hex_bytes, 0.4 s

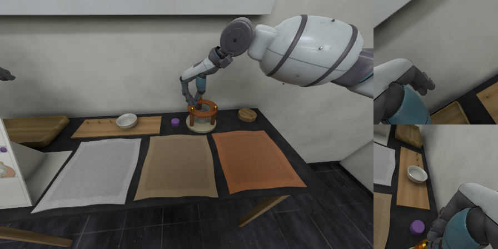R 24 272 447, 0 100 1, -91 0 42, 0, tips 21 50 153, 29 64 155, 6 63 154. L -597 155 346, 0 100 0, 9 0 -100, 119, tips 21 13 152, 30 -130 154, 6 -130 154. Base. Head -5 42. Camera 414, 0 67 74, 100 0 0

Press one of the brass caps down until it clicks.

8497D281A800800800FF27F37B781E80182A81A80081480D800800800800800800000800800800800800800800800800800800800800800
